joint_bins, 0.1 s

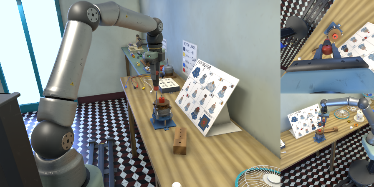R joints 8 30 -20 79 11 73 80, 570 -201 276, 0 1 -100, 95 -31 -1, 29. Torso joints 507. Base. Camera -439 -409 610, 89 25 -38, 25 -97 -7

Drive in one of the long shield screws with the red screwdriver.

124 129 122 128 131 128 155 48 128 128 128 128
